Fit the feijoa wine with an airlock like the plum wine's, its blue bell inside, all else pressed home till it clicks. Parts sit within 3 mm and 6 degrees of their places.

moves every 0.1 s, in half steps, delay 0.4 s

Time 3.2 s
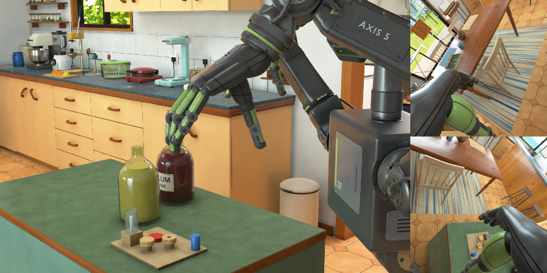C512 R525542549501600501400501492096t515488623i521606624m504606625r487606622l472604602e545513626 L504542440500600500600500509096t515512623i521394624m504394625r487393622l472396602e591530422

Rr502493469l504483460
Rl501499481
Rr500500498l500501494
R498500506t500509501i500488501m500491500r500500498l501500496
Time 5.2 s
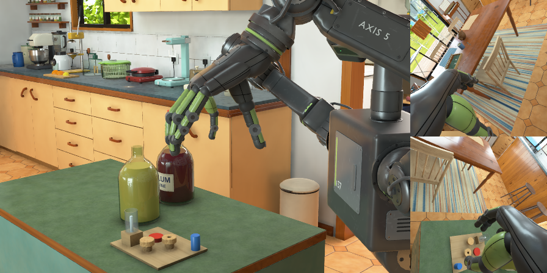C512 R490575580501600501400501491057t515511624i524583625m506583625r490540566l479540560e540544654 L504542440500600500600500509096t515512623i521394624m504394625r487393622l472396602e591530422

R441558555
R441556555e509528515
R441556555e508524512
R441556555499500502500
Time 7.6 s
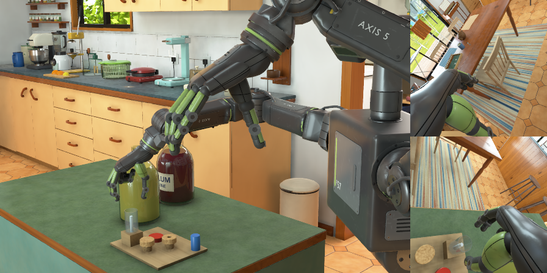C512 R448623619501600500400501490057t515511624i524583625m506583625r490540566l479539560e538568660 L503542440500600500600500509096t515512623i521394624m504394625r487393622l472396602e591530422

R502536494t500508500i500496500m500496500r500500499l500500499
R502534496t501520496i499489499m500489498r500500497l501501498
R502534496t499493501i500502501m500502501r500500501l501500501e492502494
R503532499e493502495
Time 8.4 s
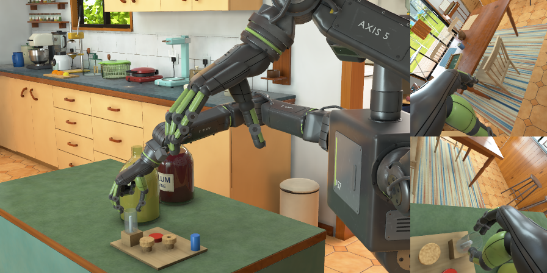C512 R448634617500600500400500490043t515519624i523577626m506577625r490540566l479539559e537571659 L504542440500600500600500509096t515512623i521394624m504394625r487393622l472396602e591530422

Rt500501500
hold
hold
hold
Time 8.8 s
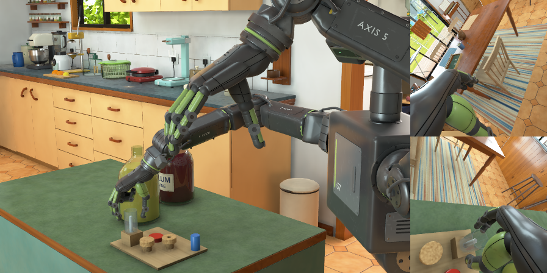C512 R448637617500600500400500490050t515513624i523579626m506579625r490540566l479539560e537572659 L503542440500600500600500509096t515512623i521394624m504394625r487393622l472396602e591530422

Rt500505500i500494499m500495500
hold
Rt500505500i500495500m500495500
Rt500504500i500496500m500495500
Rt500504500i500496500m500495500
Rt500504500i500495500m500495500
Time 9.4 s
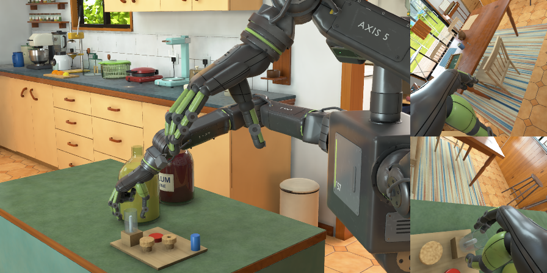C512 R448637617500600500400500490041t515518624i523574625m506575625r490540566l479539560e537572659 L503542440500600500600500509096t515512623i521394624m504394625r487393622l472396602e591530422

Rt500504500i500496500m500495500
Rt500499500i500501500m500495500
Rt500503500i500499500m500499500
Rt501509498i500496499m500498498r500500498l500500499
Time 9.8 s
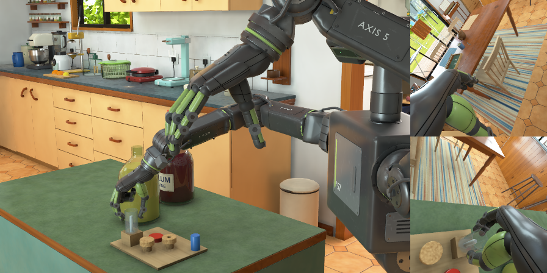C512 R448637617500600500400500490033t515521624i523570625m506570625r490540566l479539560e537572659 L504542440500600500600500509096t515512623i521394624m504394625r487393622l472396602e591530422

Rt501515497i500493499m500496498r500500497l500500497
Rt501510498i500495499
R503490499t500510498i499494498m500494498r500500497l501500497
R503474499r500500497
R504458500i499494499l501501498
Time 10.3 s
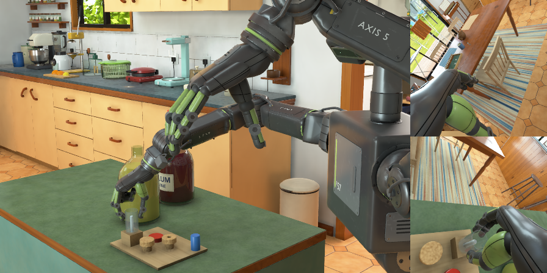C512 R448637617500600500400500490031t515523624i524569625m506568625r490540565l479539559e537572659 L504542440500600500600500509096t515512623i521394624m504394625r487393622l472396602e591530422

R509446500t501511498r500500497l500500498
R527446494500498500500l500500498
R552454485500496500500t501512498r500501497l500500498
R570472480500496500500l500501498
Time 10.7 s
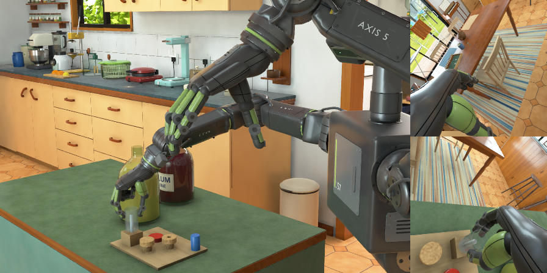C512 R448633617500600500400500490030t515523624i524568625m506568625r490540561l479539556e537570660 L503542440500600500600500509096t515512623i521394624m504394625r487393622l472396602e591530422

R574492480500496500500t501513497i499493498m500494498r499501498
R568504479500496500500t501514497m500493498r499501498l500501499
R555506483501496498500l500501499
R543504486501496498500r500501499
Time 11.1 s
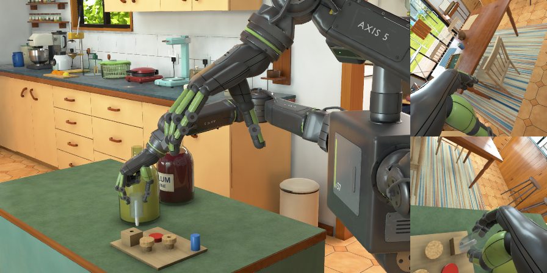C512 R455623615499600500401499489030t515523624i524568625m506568625r491541558l479540553e544569664 L503542440500600500600500509096t515512623i521394624m504394625r487393622l472396602e591530422

R530504491r500502499
R518502495500498500500
R509500500
hold
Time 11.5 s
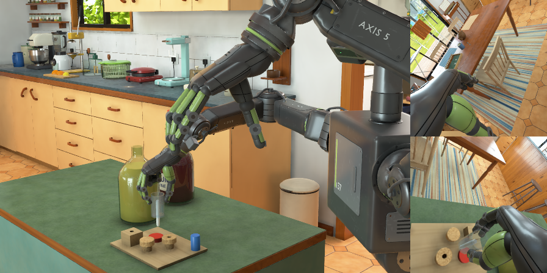C512 R469624611500600500401500486030t515523624i524568625m507568625r490542556l478541551e550570667 L504542440500600500600500509096t515512623i521394624m504394625r487393622l472396602e591530422

hold
hold
R503498497
R506500496498500499500
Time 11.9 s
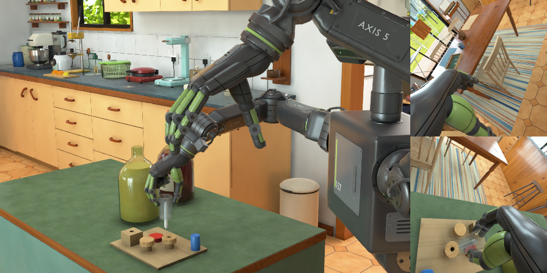C512 R472624610499600500401499485030t515523624i524568625m507568625r490543556l478541551e552571668 L504542440500600500600500509096t515512623i521394624m504394625r487393622l472396602e591530422

R507502494
R508502492496500498500
R508502492
R506500496498500499500
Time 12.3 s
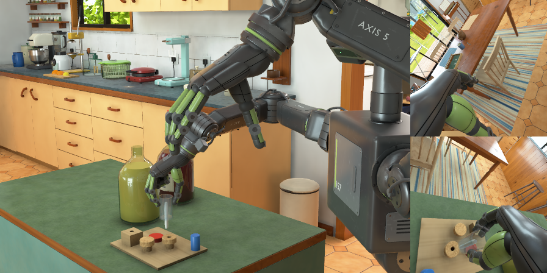C512 R473624609500600500401500485030t515523624i524568625m507568625r490543556l478541551e552571668 L504542440500600500600500509096t515512623i521394624m504394625r487393622l472396602e591530422

R505502498498500499500
R503504497
R503506499
R502506501
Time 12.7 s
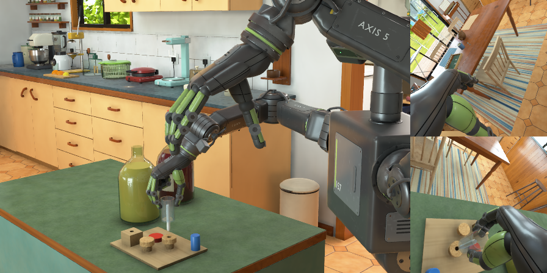C512 R474625608501600498401501485030t515523624i524568625m507568625r490543556l478541551e552571668 L504542440500600500600500509096t515512623i521394624m504394625r487393622l472396602e591530422

R502508501e500492500
R502508501e498496499
R500504500
R502506501
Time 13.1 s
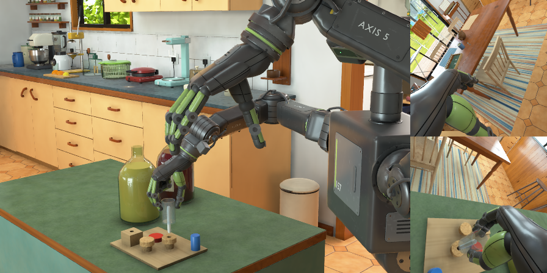C512 R474627608501600497401501485030t515523624i524568625m507568625r490543556l478541551e552571668 L504542440500600500600500509096t515512623i521394624m504394625r487393622l472396602e591530422

R502504501
R502504501t502515496
R502506501
R503508499
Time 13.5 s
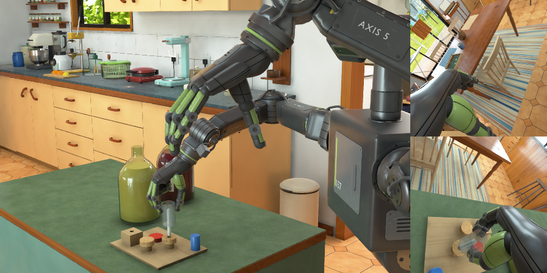C512 R474629608501600497401501484030t515523624i524568625m507568625r490543556l478541551e552571668 L503542440500600500600500509096t515512623i521394624m504394625r487393622l472396602e591530422

R503508499
R502508501
R502508501
R502508501
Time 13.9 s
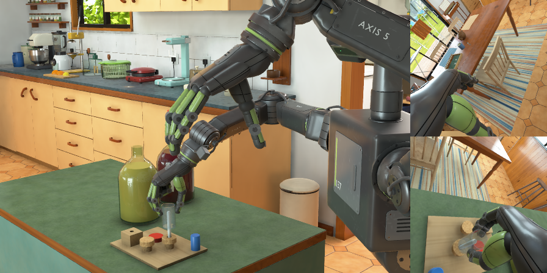C512 R474631608501600498401501485030t516523624i524569625m507568625r490543556l478541551e551571668 L504542440500600500600500509096t515512623i521394624m504394625r487393622l472396602e591530422

R502508501
R502508501
R502508501
R501508498
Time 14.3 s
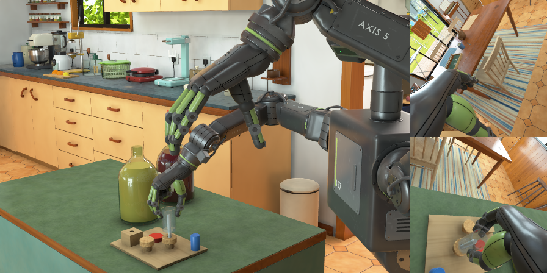C512 R474633608501600497401501484030t516523624i524569625m507568625r490543556l478541551e551572668 L504542440500600500600500509096t515512623i521394624m504394625r487393622l472396602e591530422

R501510498
R502510501
hold
R502500501
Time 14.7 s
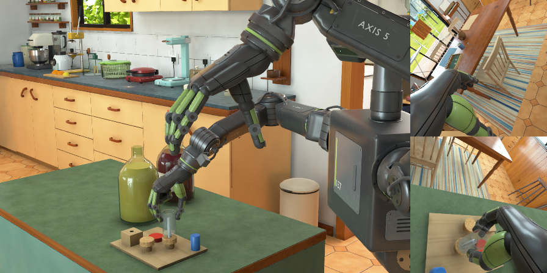C512 R474635608501600497401501484030t516523624i524569625m507568625r490543556l478541551e551573668 L504542440500600500600500509096t515512623i521394624m504394625r487393622l472396602e591530422

hold
hold
R502502501t501519495i498490497m499491497
R502504501t503533488i498482495m499484494r500499501l500500501
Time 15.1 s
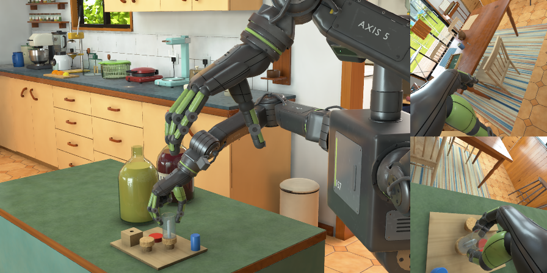C512 R474637608501600497401501484030t516523624i524569625m507568625r490543556l478541551e551573668 L503542440500600500600500509096t515512623i521394624m504394625r487393622l472396602e591530422

R502508501t505546478i497475491m499477490
R502512501
R504516502t505547477i496475491m499477490r500501499l500500499
R504520502
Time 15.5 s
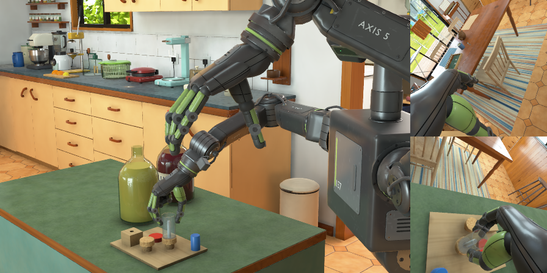C512 R474637608501600497401500484029t516524624i524568625m506567625r490543556l478541551e551573668 L504542440500600500600500509096t515512623i521394624m504394625r487393622l472396602e591530422

R501524503
R501528503
R503530503
R503532503
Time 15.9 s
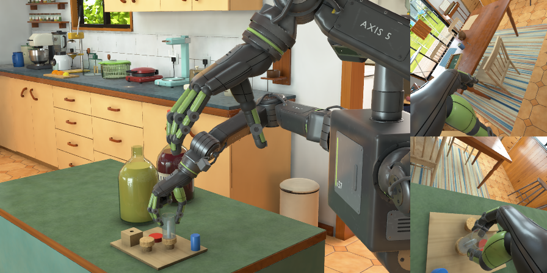C512 R474637607500600497401499484027t516524624i526567625m508567625r490543556l478542551e550573668 L504542440500600500600500509096t515512623i521394624m504394625r487393622l472396602e591530422

hold
hold
R505534504
hold
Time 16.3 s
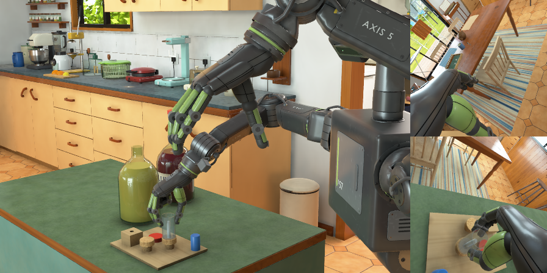C512 R474638607499600497401499484027t515524624i526567625m509567625r490543556l478541551e550574668 L505542440500600500600500509096t515512623i521394624m504394625r487393622l472396602e591530422

R504536506
hold
hold
R504516506t506544479i495478492m497478490
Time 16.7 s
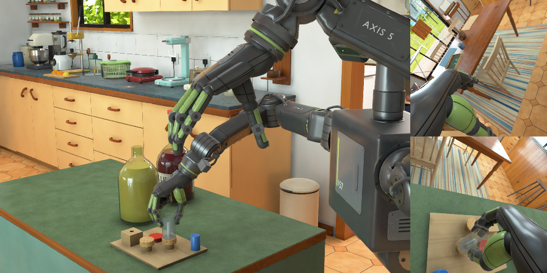C512 R474638607499600497401499484027t514524624i526566625m509567625r490543556l478541551e550574668 L505542440500600500600500509096t515512623i521394624m504394625r487393622l472396602e591530422

R504496506t505538485i496482494m497482492
R499470513501504498500t504531489i496485495m497484494
R494440519500510500500t504528491i497487496m497486495
R491418531500516500500t503525493i497488497m499488496
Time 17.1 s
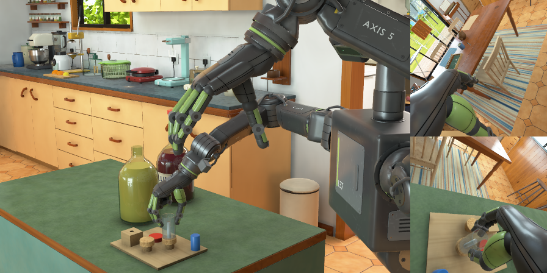C512 R474638607500600497401499484028t514524624i525567625m509567625r490543556l478541551e550574668 L504542440500600500600500509096t515512623i521394624m504394625r487393622l472396602e591530422

R485410544500518500500t503523494i498489497m500489496e512474503
R481412553500518500500t502522494m500490496
R477418558500518500500t502521494i499490497
R476422561500520500500t501520495m499491497
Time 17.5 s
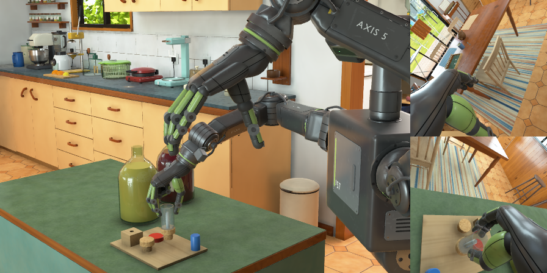C512 R472627612501600498400501492029t514524624i524567625m506567625r490543556l478541551e553571669 L503542440500600500600500509096t515512623i521394624m504394625r487393622l472396602e591530422

R475422563502520501500t501519495m500491497
R476422561503518499500i498491498
R477422562501518498500t501519495
R477422562500520500500
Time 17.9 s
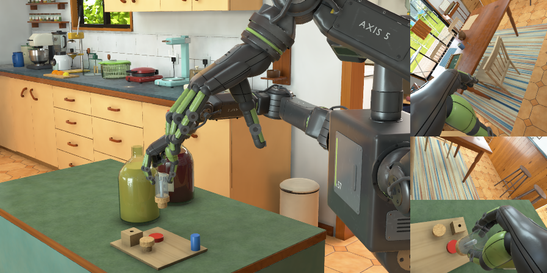C512 R467608625500600497400501506029t514523624i524568625m506567625r490543556l478541551e555567669 L504542440500600500600500509096t515512623i521394624m504394625r487393622l472396602e591530422

R475422563502520501500t500518496
R475424563502518501500m500491497
R475426563502518501500e476468481
R473430567502520501500e477460477
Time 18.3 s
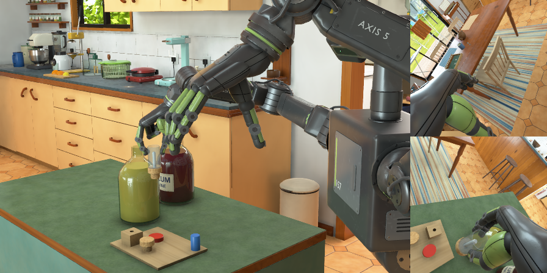C512 R461589641501600498403501523029t514523624i524568625m507568625r490543556l478541551e552563667 L504542440500600500600500509096t515512623i521394624m504394625r487393622l472396602e591530422

R474436571502520501500e474460474
R472450575502520501500e469470471
R469470576502520501500
R475502563502520501500
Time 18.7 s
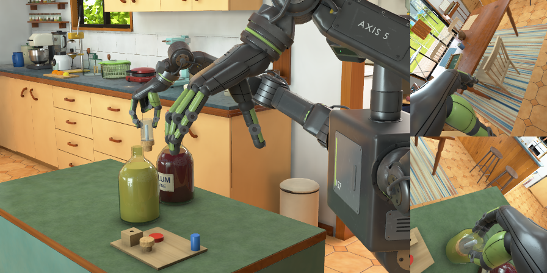C512 R455575653500600498406501535029t512523624i524567625m507568625r490543556l478541551e547556663 L503542440500600500600500509096t515512623i521394624m504394625r487393622l472396602e591530422

R482522547502518501500
R490526533502516501500
R494520519502512501500
R499510508502506501500
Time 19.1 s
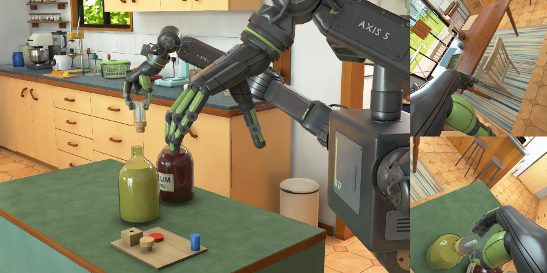C512 R448570670500600499414501550029t512523624i524567625m507568625r490543556l478541551e540551657 L503542440500600500600500509096t515512623i521394624m504394625r487393622l472396602e591530422

hold
hold
hold
hold
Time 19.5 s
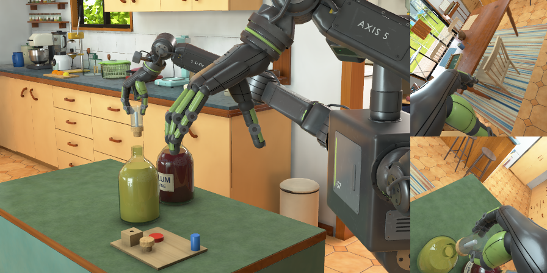C512 R446574674500600500417500556029t512523624i524567625m507568625r490543556l478541551e539552657 L504542440500600500600500509096t515512623i521394624m504394625r487393622l472396602e591530422

hold
R503496497
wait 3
R502498496
R503500493
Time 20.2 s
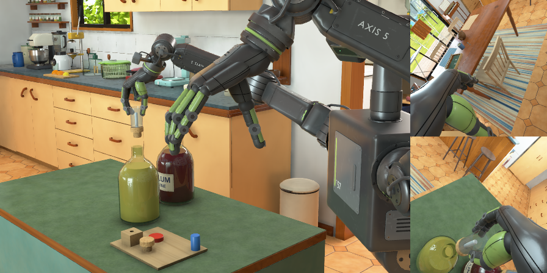C512 R447574674500600500417500556029t512523624i524567625m507568625r490543556l478541551e539552657 L503542440500600500600500509096t515512623i521394624m504394625r487393622l472396602e591530422

R503500488
R505500489497502501500
R505500489
R504500491499500502500
R504500491499500502500
R504500491
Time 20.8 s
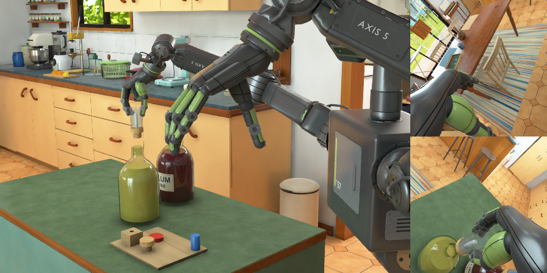C512 R447574672500600500417500556029t512523624i524567625m507568625r490543556l478541551e539553657 L503542440500600500600500509096t515512623i521394624m504394625r487393622l472396602e591530422

R502502494
R502504496
R501506498
R503506499
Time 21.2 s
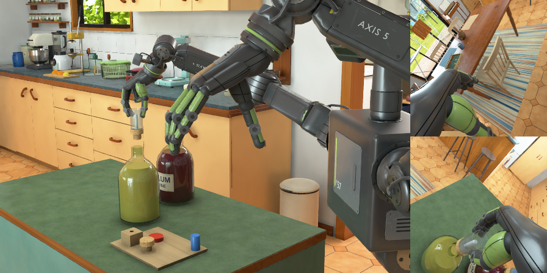C512 R447575670499600498418500557029t512523624i524567625m507568625r490543556l478541551e540553658 L503542440500600500600500509096t515512623i521394624m504394625r487393622l472396602e591530422

R503506499
R502506501
R502506501t500518495i499492498m499492497
R503508499
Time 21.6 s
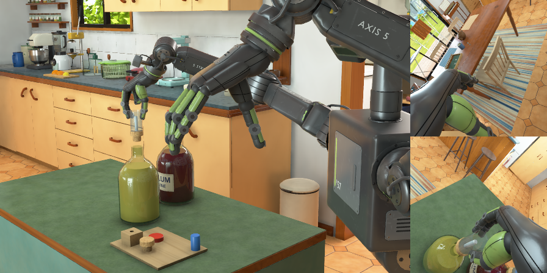C512 R447577669499600498418500557029t512523624i524567625m507568625r490543556l478541551e540554658 L503542440500600500600500509096t515512623i521394624m504394625r487393622l472396602e591530422

R503506499
R503504499
R503504499
R503504499
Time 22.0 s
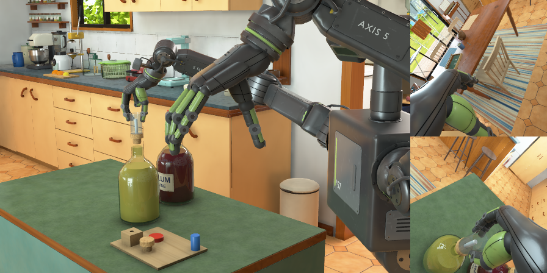C512 R447579670499600498418500557029t512523624i524567625m506568625r490543556l478541551e541555659 L503542440500600500600500509096t515512623i521394624m504394625r487393622l472396602e591530422

R503504499t503517496m500491497
R503506499
R502506501
R503506499
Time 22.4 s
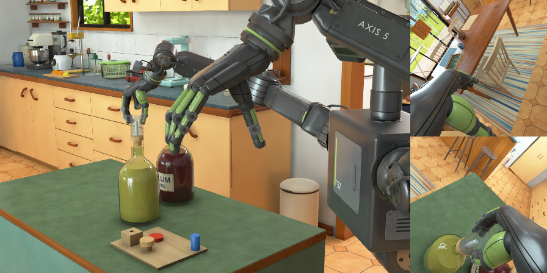C512 R447580670499600498418500557029t510524624i524567625m506568625r490543556l478541551e541556660 L503542440500600500600500509096t515512623i521394624m504394625r487393622l472396602e591530422

R503506499
R503506499
R503506499
R503506499
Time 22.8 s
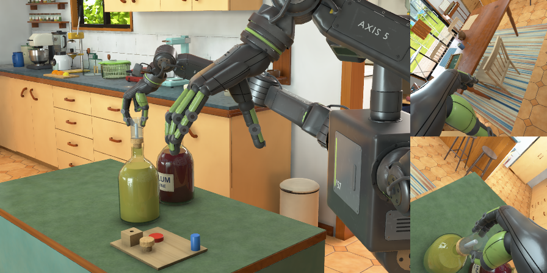C512 R447582670499600498418500557029t511523624i524567625m506568625r490543556l478541551e542557660 L503542440500600500600500509096t515512623i521394624m504394625r487393622l472396602e591530422

R502504501
hold
R503500499
hold
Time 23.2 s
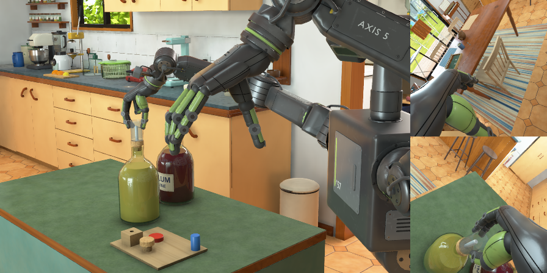C512 R447584670499600498418500557029t511523624i524567625m506568625r490543556l478541551e542558661 L503542440500600500600500509096t515512623i521394624m504394625r487393622l472396602e591530422

hold
R502502501t505530490i498486495m500485494r500500501l501500501
R502504501t508544481i497478492m499478490
R504508500t508547477i496476491m499476489
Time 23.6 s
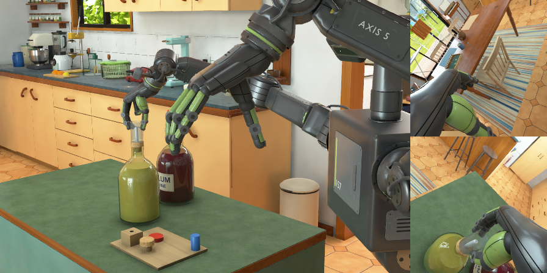C512 R447585670499600498418500557029t511523624i524567625m506568625r490543556l478541551e542558661 L504542440500600500600500509096t515512623i521394624m504394625r487393622l472396602e591530422

R503512499t509548477m498476489r500500499
R502516501i496476491l500500499
R502520501t510547477
R501524503m501475489
R500526504
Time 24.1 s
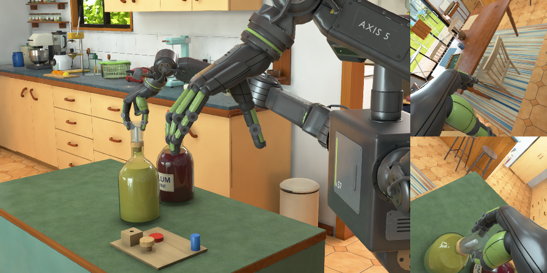C512 R447585669498600498418499557027t510525624i524566625m507568625r490543557l478541552e542558661 L504542440500600500600500509096t515512623i521394624m504394625r487393622l472396602e591530422

R500528504
R500530504
hold
hold
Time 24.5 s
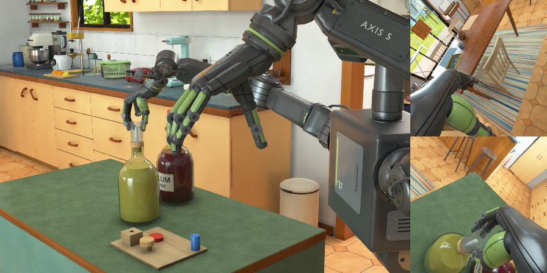C512 R447585669497600499418499557026t511525624i527566625m507568625r490543556l478541551e542558661 L504542440500600500600500509096t515512623i521394624m504394625r487393622l472396602e591530422

R499518502t510544479i494478492m495476489
R499506502t509537485i494482494m496480492
R499500502t508531489i495485495m498483493
R501494503t508527491i496487496m501485494
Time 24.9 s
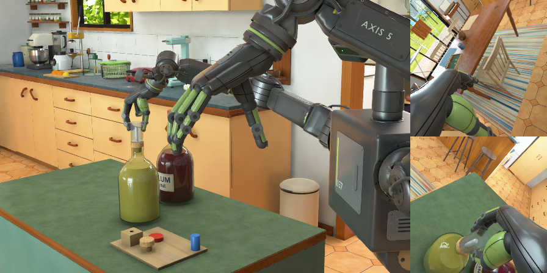C512 R447586670497600499418498557026t510525624i527566625m510568625r490543556l478541551e543559661 L504542440500600500600500509096t515512623i521394624m504394625r487393622l472396602e591530422

R501492503t507525493i497488497m500487496
R501490503t506523494i497489497m499488496
Rt505522494i497490497m499489496
R502492501t505521494i497491497m500490496
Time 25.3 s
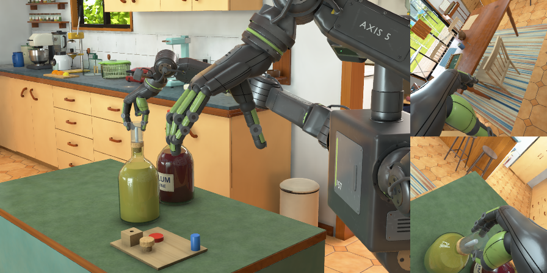C512 R447585670499600498418500557027t510525624i526566625m506568625r490543556l478541551e542558661 L504542440500600500600500509096t515512623i521394624m504394625r487393622l472396602e591530422

Rt504521495
Rt504520495i498492498m500491497
Rt503515497i499494499m500493498
Rt501505499i500498499m500498499
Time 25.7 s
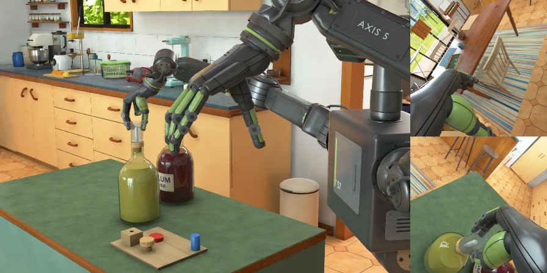C512 R447585670499600498417500557028t510523624i525566625m506568626r490543556l478541551e542558661 L503542440500600500600500509096t515512623i521394624m504394625r487393622l472396602e591530422

R502494501t500499500i500501500m500501500
Rt500497500i500503500m500503500
R503492499t500496500i500505500m500505500
R503486499t502487500i499516500m500515500r500498504l500499504
R503480499t503489500i499514500r500499504l500499503
